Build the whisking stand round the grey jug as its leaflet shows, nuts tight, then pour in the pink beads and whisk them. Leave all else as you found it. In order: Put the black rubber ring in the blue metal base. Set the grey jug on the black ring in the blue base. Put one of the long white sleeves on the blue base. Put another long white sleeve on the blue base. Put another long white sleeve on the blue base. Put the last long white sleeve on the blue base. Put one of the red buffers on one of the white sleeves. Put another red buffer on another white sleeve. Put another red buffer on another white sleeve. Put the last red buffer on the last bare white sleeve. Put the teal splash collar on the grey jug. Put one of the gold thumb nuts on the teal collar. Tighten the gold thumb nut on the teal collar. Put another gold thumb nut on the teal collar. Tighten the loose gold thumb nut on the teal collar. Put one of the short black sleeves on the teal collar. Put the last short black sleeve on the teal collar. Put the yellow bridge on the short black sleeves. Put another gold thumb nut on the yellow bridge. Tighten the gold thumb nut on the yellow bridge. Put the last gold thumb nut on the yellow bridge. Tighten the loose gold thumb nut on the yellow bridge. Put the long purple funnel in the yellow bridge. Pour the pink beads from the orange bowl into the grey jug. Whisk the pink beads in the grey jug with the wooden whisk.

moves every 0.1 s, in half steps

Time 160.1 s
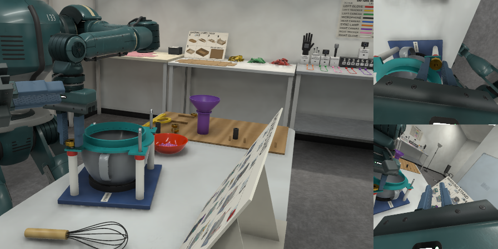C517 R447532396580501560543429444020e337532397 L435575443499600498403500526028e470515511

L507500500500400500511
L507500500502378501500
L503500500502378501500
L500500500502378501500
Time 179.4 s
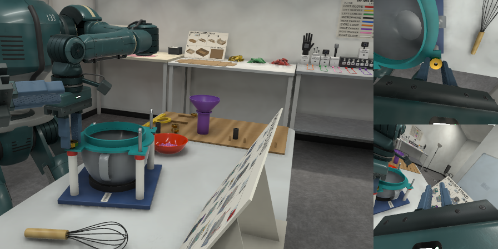C517 R447532396580501560543429444020e337532397 L434575443500600500465500406028e469517511

L502500501500514500500
L500500500500496500500
hold
hold
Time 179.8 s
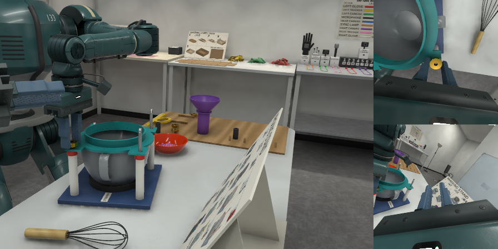C517 R447532396580501560543429444020e337532397 L434575443500600500465500406028e469517511

hold
hold
L500500500500498500515
L500500500500498500513
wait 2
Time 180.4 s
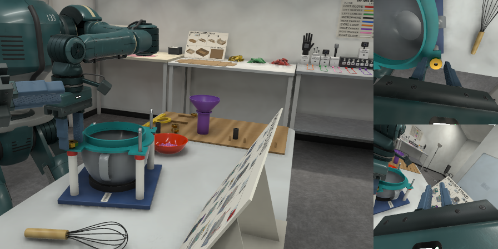C517 R447532396580501560543429444020e337532397 L434575443500600500466500406041e469517511

hold
hold
L500500500500456500500
L501500498500412500500
L501500498500392500503
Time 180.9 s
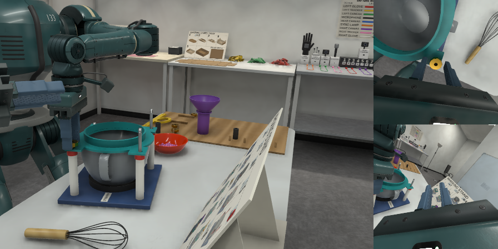C517 R447532396580501560543429444020e337532397 L435575443500600500506500400041e469517511

L501500498500392500500
L500500500500392500496
L500500500500392500500
L500500500500392500500
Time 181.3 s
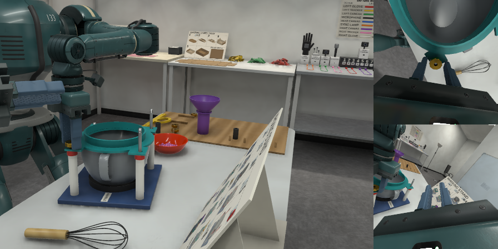C517 R447532396580501560543429444020e337532397 L435575443500600499575500434040e469517511

L500500500500390500500
L500500500499390502500
L500500500499398502500
L500500500500436500500
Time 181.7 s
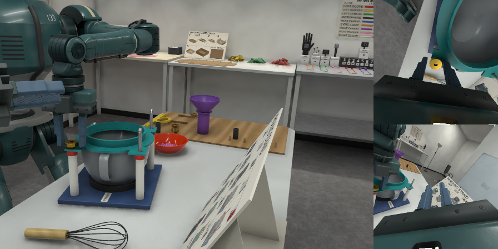C517 R447532396580501560543429444020e337532397 L435575443500600499600500503040e469517511

L500500500502476501500
hold
L500500500500500500500
hold
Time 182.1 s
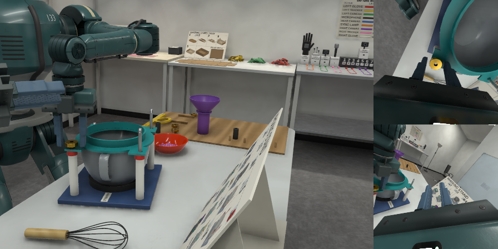C517 R447532396580501560543429444020e337532397 L435575443499600499600501507040e469517511

hold
L500500500500550500460
L500500500500598500500
L500500500498620499500
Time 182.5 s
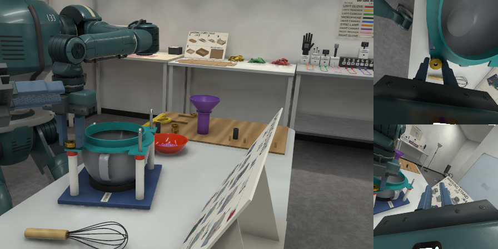C517 R447532396580501560543429444020e337532397 L435575443500600499593500464029e469517511

L500500500498620499500
L500500500498622499500
L500500500500460500500
hold
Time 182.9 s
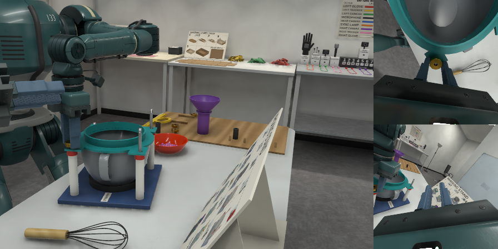C517 R447532396580501560543429444020e337532397 L434575443500600499577499436029e469517511

hold
hold
hold
L500500500500514500500
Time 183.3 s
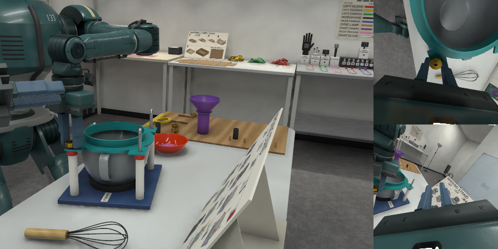C517 R447532396580501560543429444020e337532397 L434575443500600499586499450028e469517511

L500500500500530500500
L500500500500538500500
L500500500500536500500
L500500500500528500500
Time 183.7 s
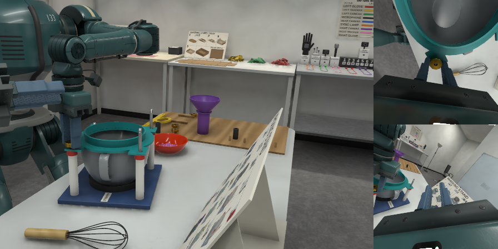C517 R447532396580501560543429444020e337532397 L434575443500600499574499432028e469517511

L500500500500492500500
hold
hold
hold
hold
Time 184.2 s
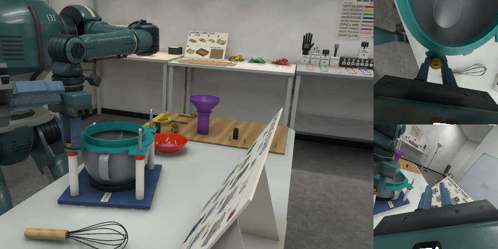C517 R447532396580501560543429444020e337532397 L434575443500600499575499434028e469517511

L500500500500496500515
L500500500500498500513
hold
hold
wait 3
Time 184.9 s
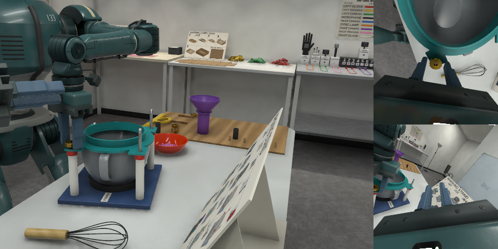C517 R447532396580501560543429444020e337532397 L434575443500600499576499435041e469517511

L500500500500500500503
hold
L502500501500500500496
hold
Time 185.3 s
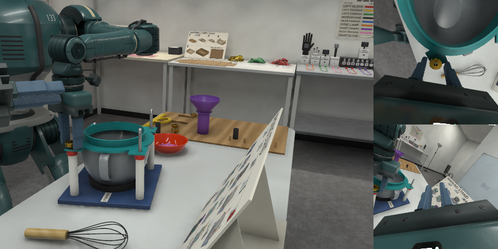C517 R447532396580501560543429444020e337532397 L435575443500600499576499435040e469517511

hold
hold
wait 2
L501500498500542500460
L501500498500586500500
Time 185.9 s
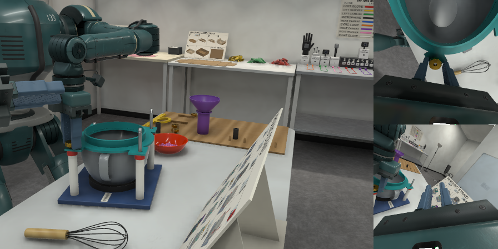C517 R447532396580501560543429444020e337532397 L435575443499600499561500421030e469517511

L498500499500606500500
L503500500498608499500
L500500500500500500500
hold
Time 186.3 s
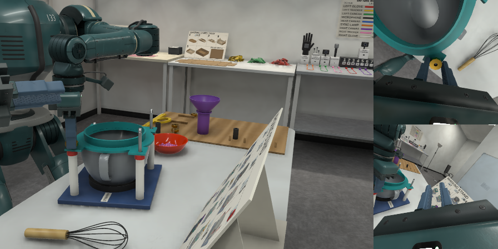C517 R447532396580501560543429444020e337532397 L435575443499600499535500406028e469517511

hold
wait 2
L500500500500500500500
L500500500500514500500
L500500500500528500500
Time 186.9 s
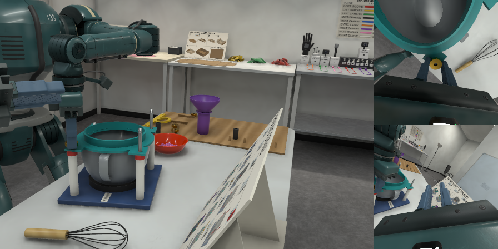C517 R447532396580501560543429444020e337532397 L435575443499600499534500406028e469517511

L500500500500536500500
L500500500500494500500
hold
hold
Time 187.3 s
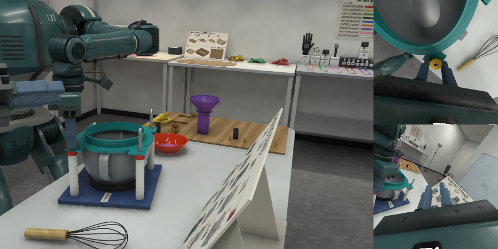C517 R447532396580501560543429444020e337532397 L434575443499600499529500404028e469517511

hold
hold
L500500500500496500514
L500500500500496500513
hold
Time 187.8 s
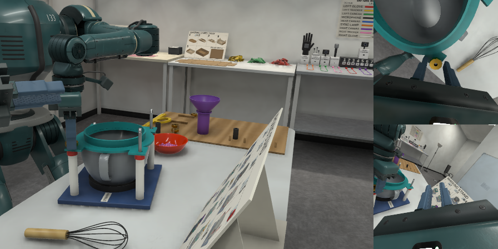C517 R447532396580501560543429444020e337532397 L435575443499600499531500405041e469517511

hold
L500500500500500500500
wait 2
L500500500500458500503
L501500498500414500500
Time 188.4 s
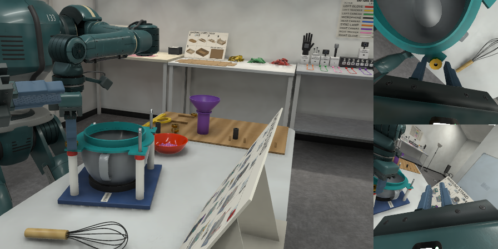C517 R447532396580501560543429444020e337532397 L434575443499600499541500409042e469517511

L501500498500394500500
L500500500500392500496
L500500500500394500500
L502500501502394501500
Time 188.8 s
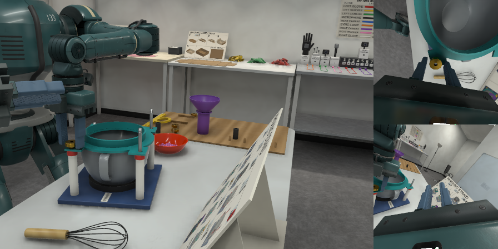C517 R447532396580501560543429444020e337532397 L435575443500600499593500464040e469517511

L500500500502394501500
L500500500500400500500
L500500500500436500500
hold
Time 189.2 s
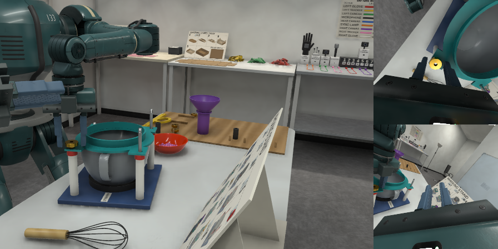C517 R447532396580501560543429444020e337532397 L435575443500600499596500528040e469517511

hold
L500500500500500500500
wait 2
L500500500500546500460
L498500499500594500500
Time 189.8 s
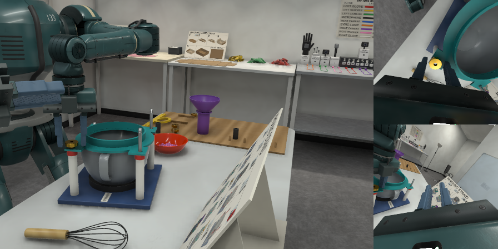C517 R447532396580501560543429444020e337532397 L435575443500600499598500519036e469517511

L498500499500614500500
L501500498498614499500
L500500500500486500500
hold
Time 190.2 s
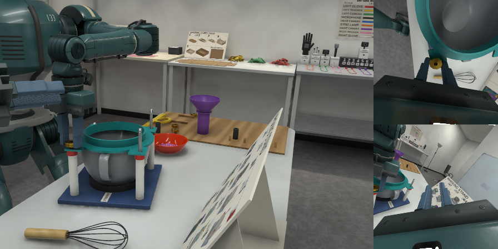C517 R447532396580501560543429444020e337532397 L434575443500600499595500467029e469517511

hold
hold
hold
L500500500500514500500
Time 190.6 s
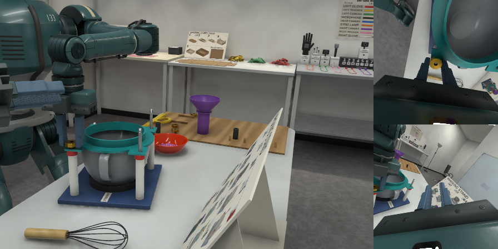C517 R447532396580501560543429444020e337532397 L435575443500600499599500484028e469517511

L500500500500528500500
L500500500500538500500
L500500500500538500500
L500500500500528500500
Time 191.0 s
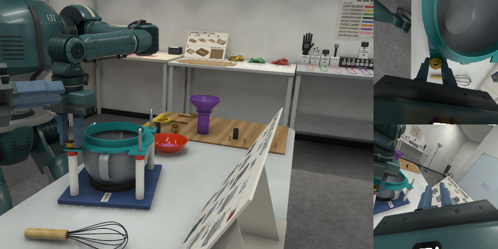C517 R447532396580501560543429444020e337532397 L434575443500600499593500463028e469517511

L500500500500496500500
hold
hold
hold
hold
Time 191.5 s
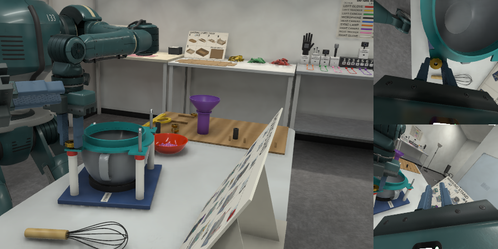C517 R447532396580501560543429444020e337532397 L434575443500600499593500464028e469517511

L500500500500498500515
L500500500500498500513
hold
hold
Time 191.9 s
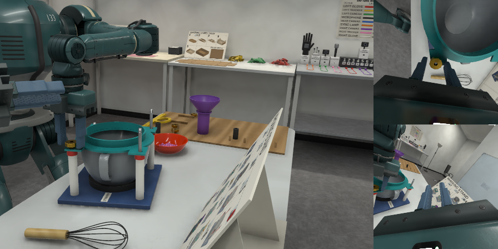C517 R447532396580501560543429444020e337532397 L434575443500600499594500465041e469517511

hold
hold
L500500500500462500500
L502500501500426500503
L502500501500412500500
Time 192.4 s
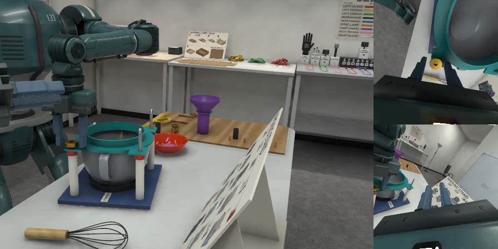C517 R447532396580501560543429444020e337532397 L435575443500600499599500490044e469517511

L500500500500416500496
L500500500500446500500
L500500500500478500500
hold
